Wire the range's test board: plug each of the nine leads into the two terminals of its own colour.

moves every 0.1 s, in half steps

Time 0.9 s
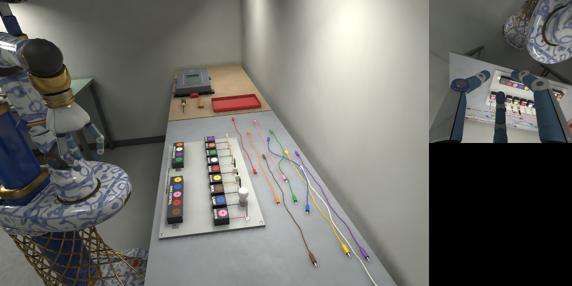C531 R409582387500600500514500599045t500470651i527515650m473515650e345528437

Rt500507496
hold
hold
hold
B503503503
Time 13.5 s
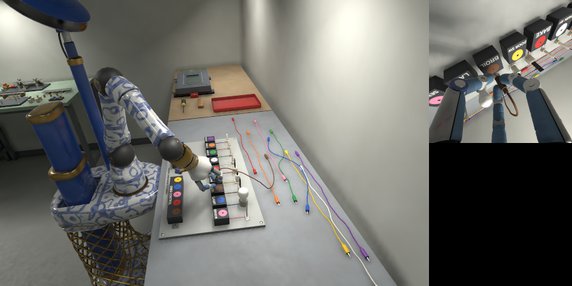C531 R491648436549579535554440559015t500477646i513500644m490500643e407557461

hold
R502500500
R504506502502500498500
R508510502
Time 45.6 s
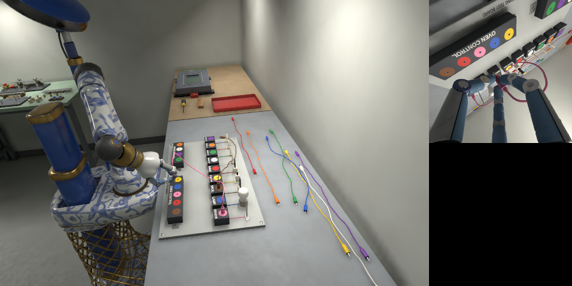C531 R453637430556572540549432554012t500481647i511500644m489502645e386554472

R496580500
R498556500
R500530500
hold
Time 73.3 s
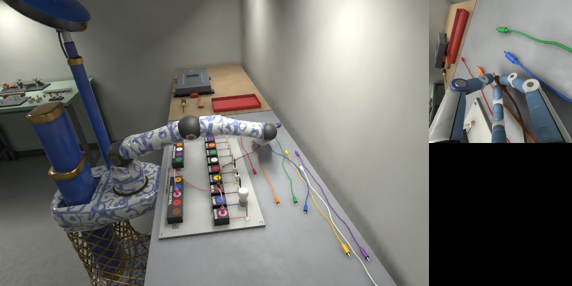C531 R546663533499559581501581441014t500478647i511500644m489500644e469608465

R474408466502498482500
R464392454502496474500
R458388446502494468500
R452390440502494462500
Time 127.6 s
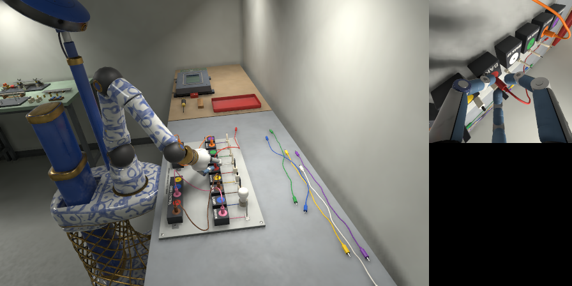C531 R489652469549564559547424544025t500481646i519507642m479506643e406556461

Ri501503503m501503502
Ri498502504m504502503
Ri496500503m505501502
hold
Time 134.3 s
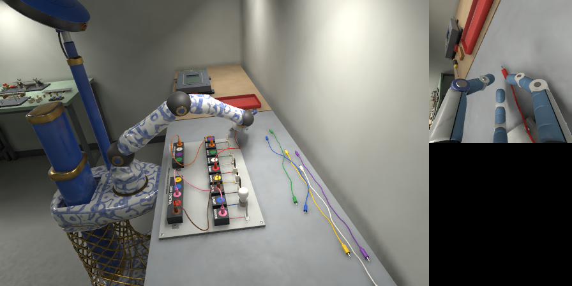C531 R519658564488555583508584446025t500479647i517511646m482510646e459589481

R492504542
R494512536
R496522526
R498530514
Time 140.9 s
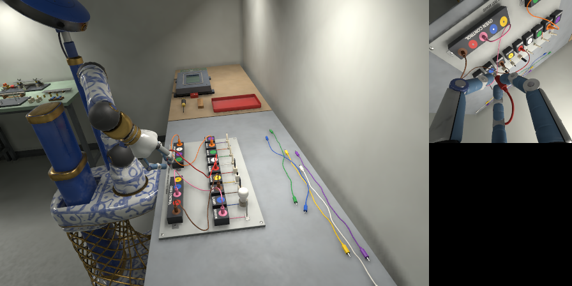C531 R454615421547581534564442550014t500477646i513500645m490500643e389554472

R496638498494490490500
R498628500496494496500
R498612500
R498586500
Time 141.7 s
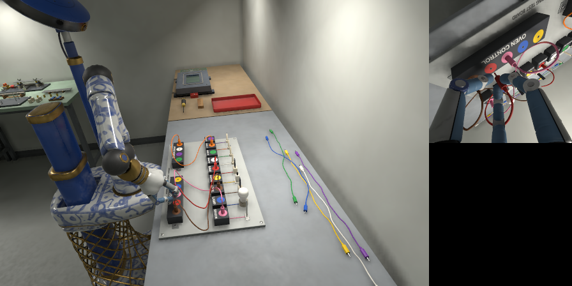C531 R453647420549580535560440554014t500477646i513500645m490500643e397555464

hold
hold
hold
R502506500500502502500
R504514498
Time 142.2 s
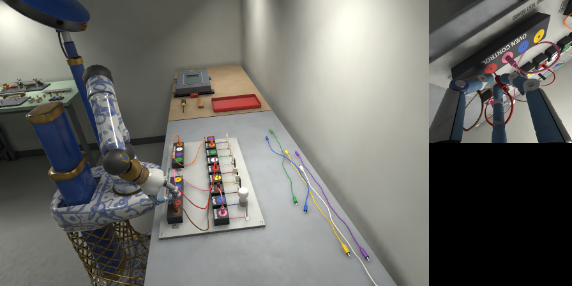C531 R454648420548581534561441553014t500477646i513500645m490500643e397555464

R504516498
R502516500
R500514500
R500512500
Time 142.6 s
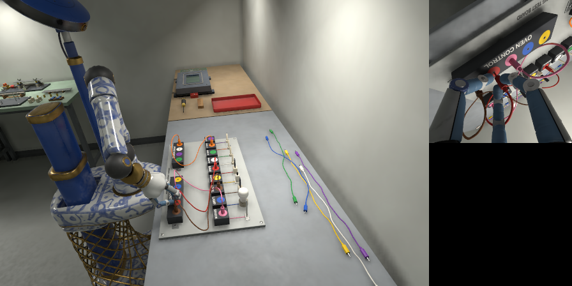C531 R454651420548581534561441553014t500477646i513500645m490500643e399555462

R500510500
R498510500
R500510500
R500510500
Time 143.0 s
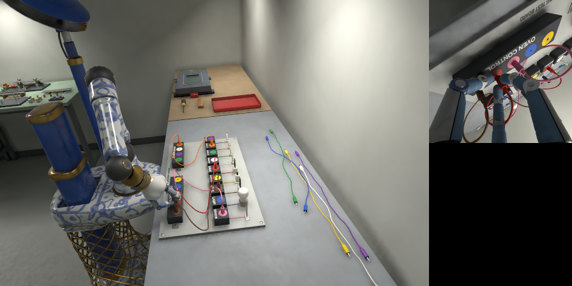C531 R454652420548581534561441553014t500477646i513500645m490500643e399555461

hold
hold
hold
Rt500505501i510506499m490506499
Rt500508501
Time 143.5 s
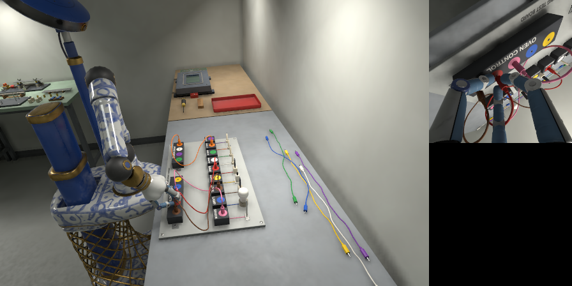C531 R454653420548581534561441553014t500479647i514501644m489501643e400555461

Rt500510500i510506498m490506498
Rt500503499i507505500m491506500
Rt500497499i500502502m498502502
Rt500492498i497500502m501500502
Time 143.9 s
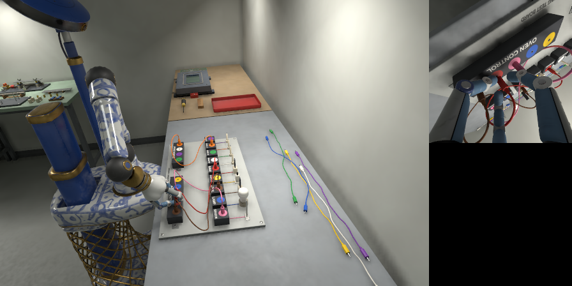C531 R454653420548581534561441553026t500484646i523508644m479508643e400555461

Rt500493499m503499502
Rt500498500i496500501m503500502
Rt500501501i497501501m503501502
Rt500503502
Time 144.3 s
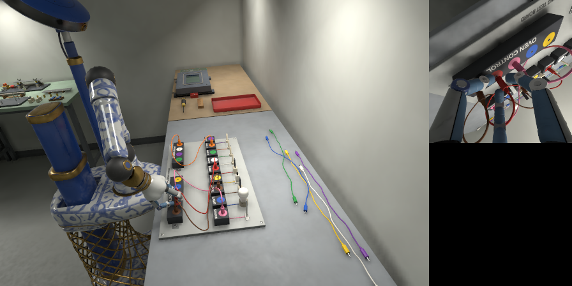C531 R454653420548581534561441553024t500480646i519508646m482508645e400555461

Rt500504503
hold
R500498500498500502500t500501501
R502494502492500512500t500498499
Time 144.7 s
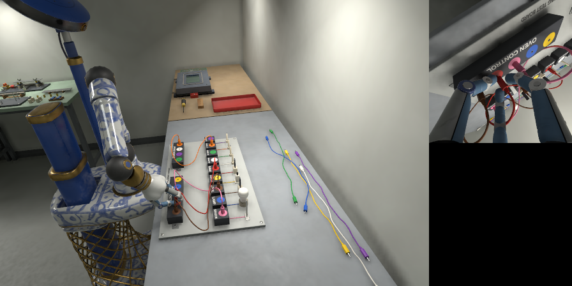C531 R454653420548581534561442553021t500484649i518508646m483508646e400555461

R504490504484500524500t500496497
R504484506476500536500t500497498i499501500m500501500
R506478506470500544500i499501501m500501501
R508478504468498546500i499501501m500501501
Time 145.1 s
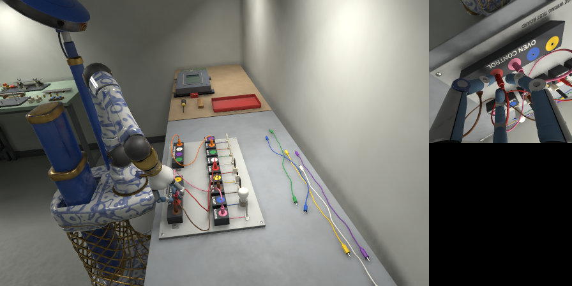C531 R454650421527594520572467561023t500480646i517509646m483509646e395554468

R510482504468498544500
R508486502474500534500t500501500
R506490502482502524500
R502496502490502514500
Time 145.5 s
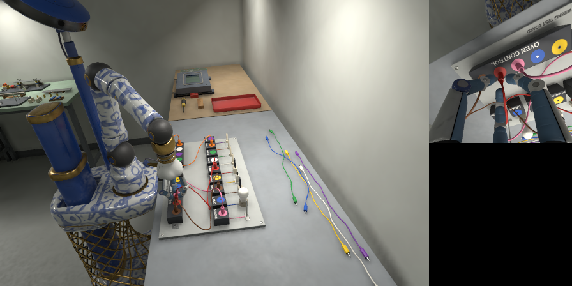C531 R455647421501600500577499564022t500481646i517509647m483509646e396554470

hold
hold
hold
Rt500502500i497499500m502499500
R498502502t500504500i495498500m504498500
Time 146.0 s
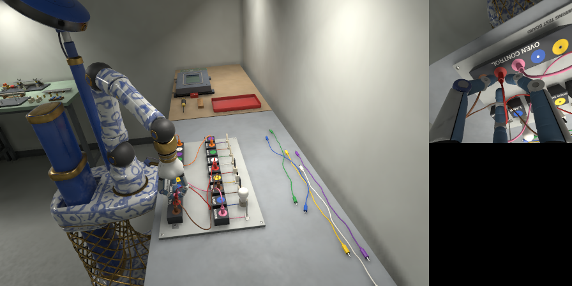C531 R455647421500600499577501564021t500482646i516509647m483509647e396554470

Ri495498500m504498500
Rt500504501i495497500m505498500
R500502500t500504501i495497500m505498500
R500504500t500505500i495497500m505498500
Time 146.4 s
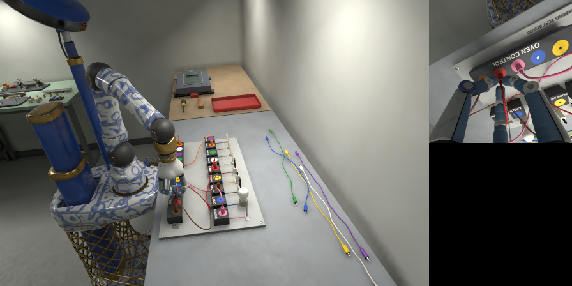C531 R454648421500600499577500564008t500488647i510506647m489506647e396554470

R500510500t500506500i495497500m505497500
R500516500t500506500i499499500m505497500
R500522500t500501500i497498499m502499499
R498526500t500507496i489494494m510494494
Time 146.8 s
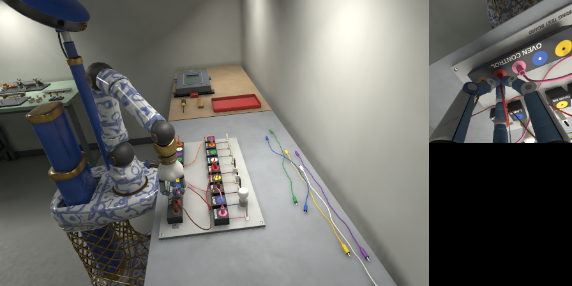C531 R454650421500600499577500564004t500491648i509504648m491505648e397554469

R500522500
Ri489495495
Rm509495496
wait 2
R502508500t500506497i491496496m507496496
R502500500t500499498i499500498m501500498
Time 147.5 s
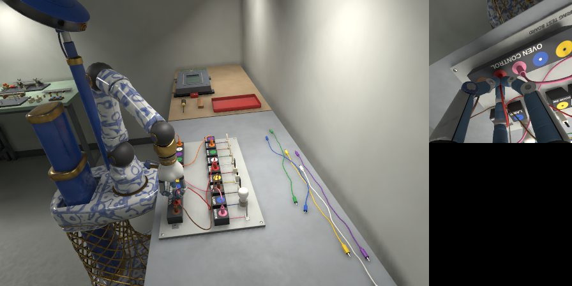C531 R454650421500600499577500564003t500491647i508503647m491504647e397554469

R502498500t500492499i507505499m493504499
R502494500t500490500i509507500m491506500
R502478502t500491501i509507501m491506501
R506456506502500500500i505504501m495503501
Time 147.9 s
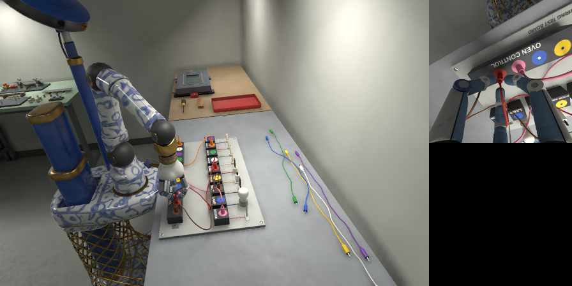C531 R455648421500600500577500564022t500481647i516509647m484509646e396554470

R522434520504510504500t500499500i502501500
R542422538506520510500
R562426560510532516500
R578436576514540520500
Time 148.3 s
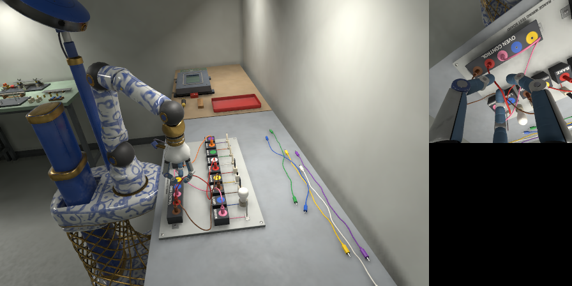C531 R462633429494600504585503553025t500479647i518510647m482510647e399554470

R590454584516546522500e576516472
R594468588516550524500
R594480590518554526500
R596486594520556526500
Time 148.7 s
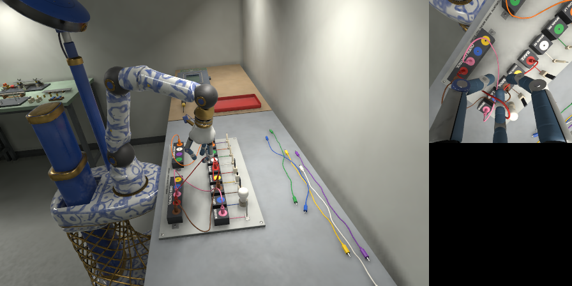C531 R480625448481596519596515522025t500480647i518510647m482509647e416559464

R596494594520560528500m501501500
R596498594520562528500
R596504594520564528500
R594506594520564528500
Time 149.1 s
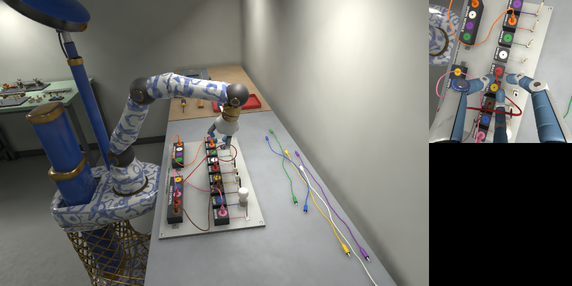C531 R500624468474588540592535483025t500480647i518510647m482510647e436569462

R594510592522564528500
R594514592522566530500
R592518594522566530500
R592520596522564528500
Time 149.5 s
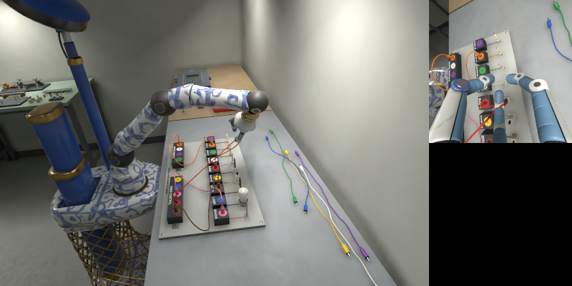C531 R516626485478577560571555455028t500480647i518510647m477510648e450580462

R594522600520562526500m511500498
R596530606520560524500m526498496
R590542600518558524500m517497497
R582548590518556524500m504499499
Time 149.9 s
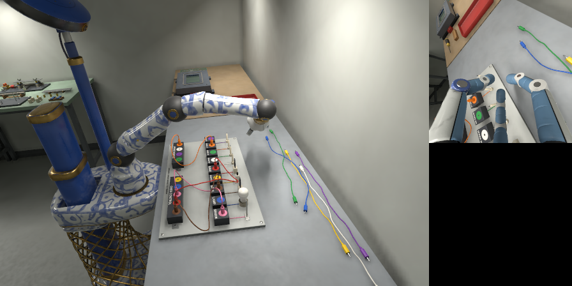C531 R535631506493565575535572440025t500480647i518510647m482511646e458589467

R576560588516554522500m499500500
R570574584514550520500
R554580568512544516500
R538586554510536514500
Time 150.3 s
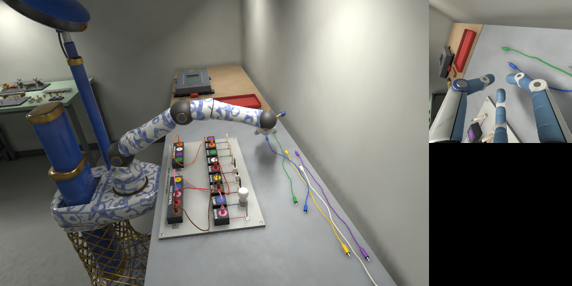C531 R551646525513557581497582443025t500480647i518510647m483511646e463595473

R522574536506524508500
R512558522504514504500
R504534508
R502512502500504500500
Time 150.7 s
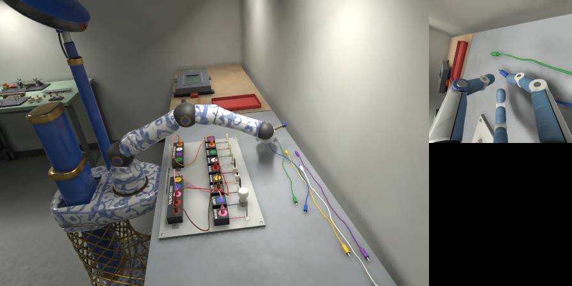C531 R555658531520554582487584447025t500480647i518510647m483511646e465598475

R500500500
hold
R500500502
R504500518
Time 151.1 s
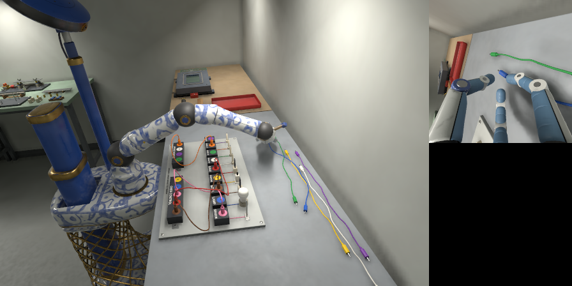C531 R555658531520555581487584447025t500480647i518510647m483511646e465598475

R506500536500498500500
R508506544
R508512540
R506522528
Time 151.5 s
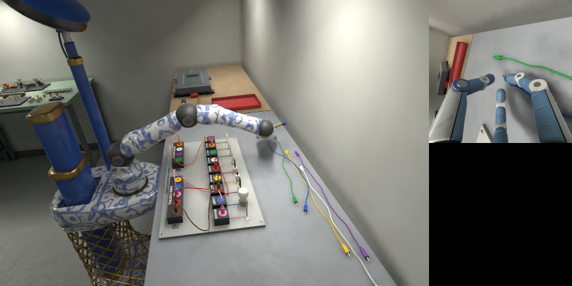C531 R556659539519555581487584447025t500480647i518510647m483511646e466601479

R504530514
R502530504
R500528502
R498522500
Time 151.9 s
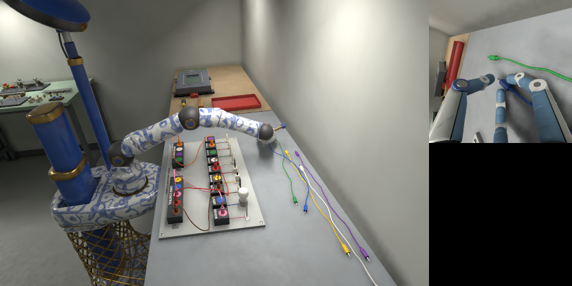C531 R557665541520554582487584447025t500480647i518510647m483511646e468605480

R498516500
R500512500m499502501
Ri500504501
Ri500505501m498505502
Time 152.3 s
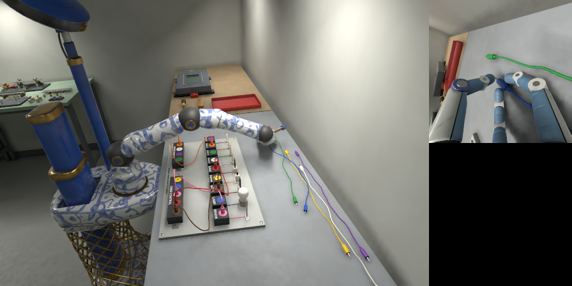C531 R557667541520554582487584447022t500480647i517506646m483506645e468605479

Ri500506501m498506502
Rt500498500i490498501m512497500
Ri480492491m519492491
Ri483493492m517493492
Ri487499493m513498493
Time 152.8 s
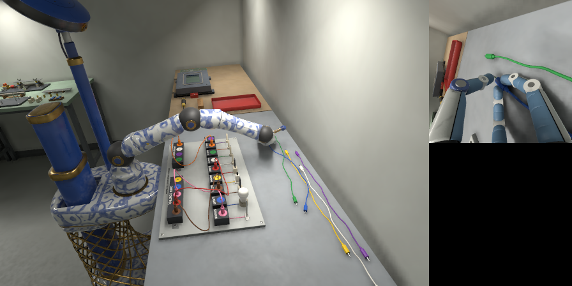C531 R557668541520554582487584447015t500478647i512501645m488501644e468606480

Ri488502495m512501495
hold
hold
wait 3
Ri480495489m520495489
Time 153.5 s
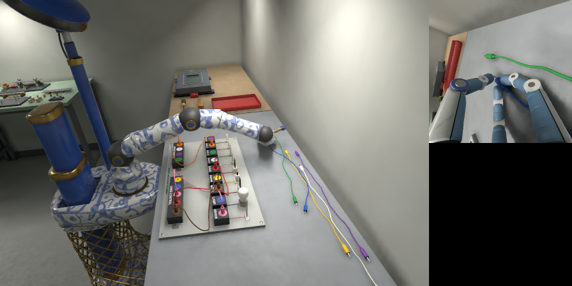C531 R557667541520554581487584447015t500478647i512502645m488502644e468605480

Ri479495488m521495488
hold
Ri479497489m520497489
hold
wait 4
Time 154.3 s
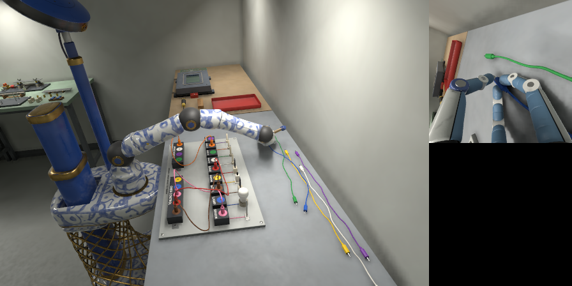C531 R557668541520554582487584447014t500478647i511500644m489500644e468606480

R492478494
R484454484498498498500
R468426470496492486500
R454410456492486470500
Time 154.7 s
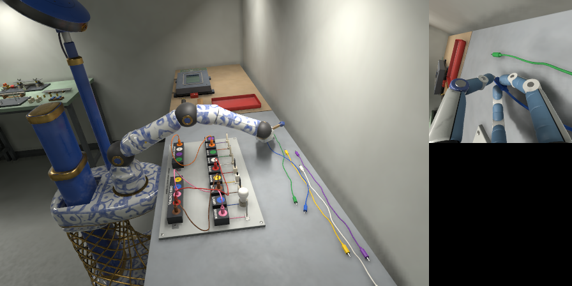C531 R554659538520555581492584446014t500478647i511500644m489500644e464597478

R436404442486478456500
R422412430482474448500
R412426422478468442500
R406436416476464436500e398414472
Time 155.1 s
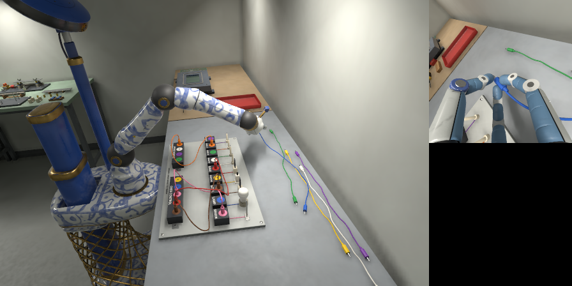C531 R539641524528555579531573439014t500478647i511500644m489500644e446575470

R404450412472460434500
R402462408468458432500
R400472408464456434500
R400478410462454436500
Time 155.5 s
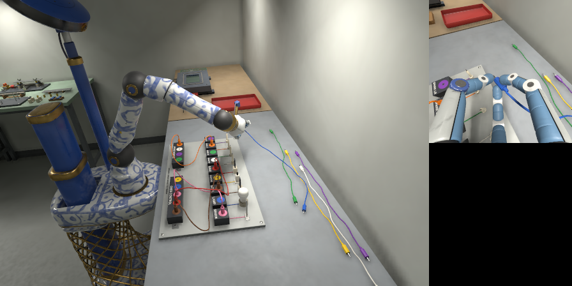C531 R519633505534557575575533442014t500478647i511500644m489500644e425562466

R404486412460454438500
R404492412458452440500
R404496412456448442500
R402498410454446444500
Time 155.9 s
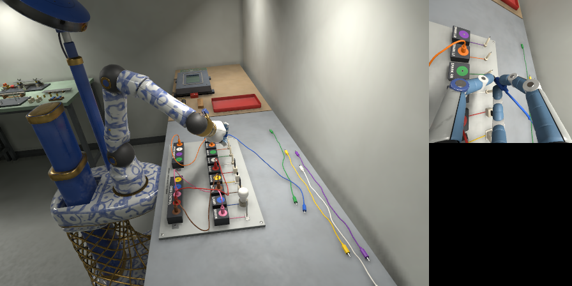C531 R499631486537562569593480468014t500478647i511500644m489500644e407556468

R402500408454444448500
R400504408454442452500
R400508406456442458500
R400512406460442464500
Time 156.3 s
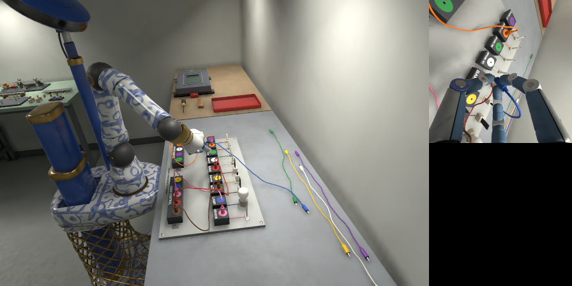C531 R479632466536569563581444516014t500478647i511500644m489500644e396554471

R400520406464442468500
R404528408466444472500
R414540418472450478500
R428548432478460484500
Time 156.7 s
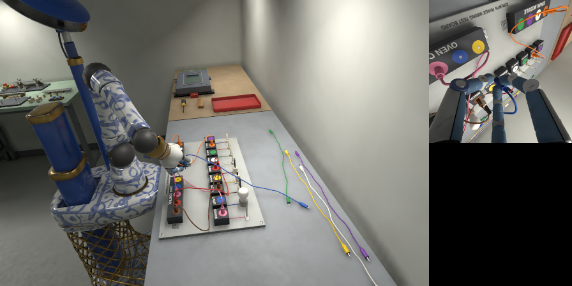C531 R459638448529576558554437556014t500478647i511500644m489500644e395554469

R452552454488474492500
R474548476494488498500
R490532490
hold
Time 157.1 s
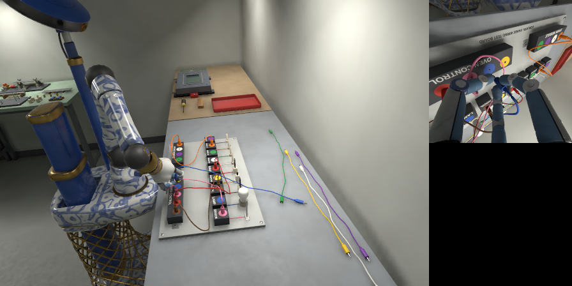C531 R452647441526578557545438565014t500478647i511500644m489500644e398555464

hold
hold
R500506502
R498512506
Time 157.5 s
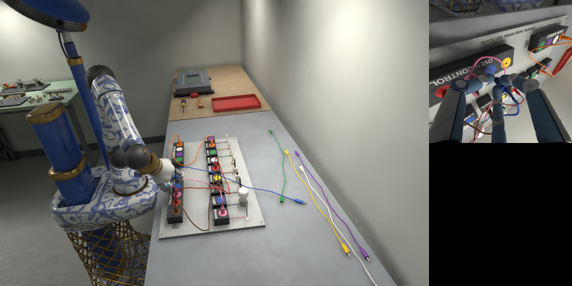C531 R452648441525579556545439565014t500478647i511500644m489500644e399555464

R498516504
R498516502
R500514500
R500512500
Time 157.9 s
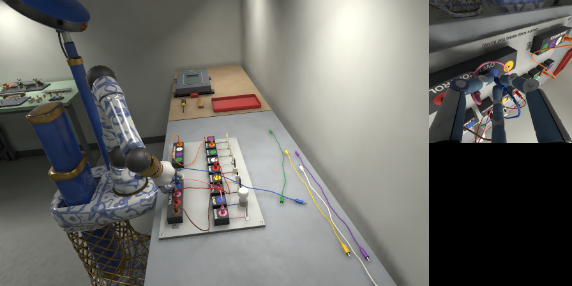C531 R452651442525579556545439565014t500478647i511500644m489500644e399555463

R500510500
R500510500
R500510500
R500510500
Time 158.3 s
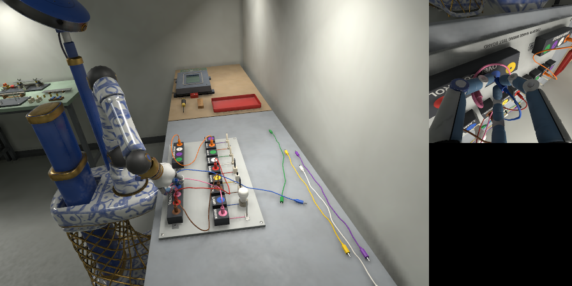C531 R452652442525579556545439565014t500478647i511501644m489500644e400555462

hold
hold
Rt500497501
Rt500496501
Rt500501501i498502497m502502497
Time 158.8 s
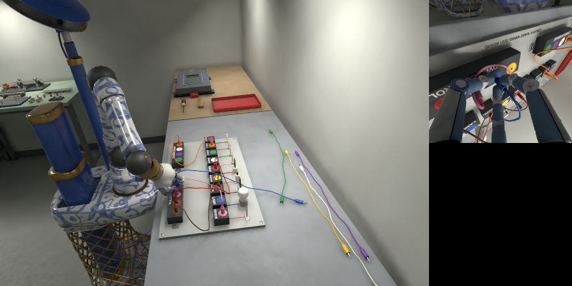C531 R452653442525579556545439565013t500479646i511500644m488500644e401555462

Rt500503502i510506499m490506499
Rt500505501m490506498
Rt500504501i510505498m490506498
Rt500502500i506503500m494503500
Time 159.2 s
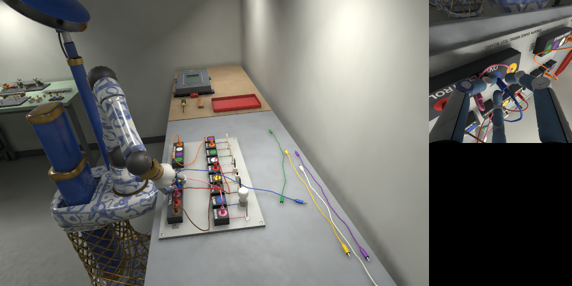C531 R452653442525579556545439565023t500484647i520506642m479506642e401555462

R500500500t500498500i501501502m499501503
Rt500495499i498500503m502500503
Rt500495499
Ri497500501m503500501
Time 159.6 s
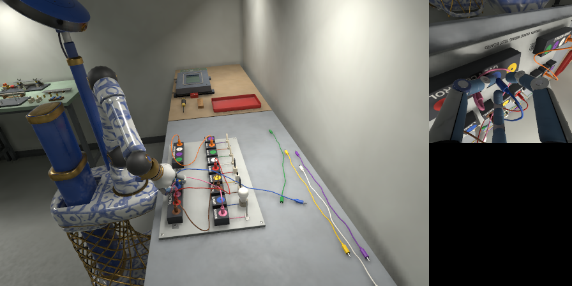C531 R452653442525579556545439565026t500481646i520507645m479507645e401555462

Rt500497500
Rt500497501
Rt500497502m501500500
Rt500498503
R500500500498500500500
R502496502486500506500t500499503
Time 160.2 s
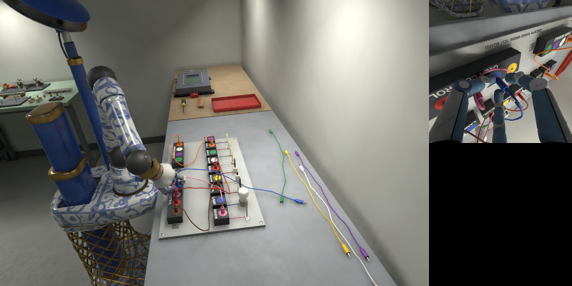C531 R452653441525579556545439566024t500481647i519507645m481507645e400555462

R502490504472500512500t500498502
R502482506458500520500t500498500
R504478508448500524500t500500498i499501500m501501500
R506478508446500524500t500501498i499502501m502502501
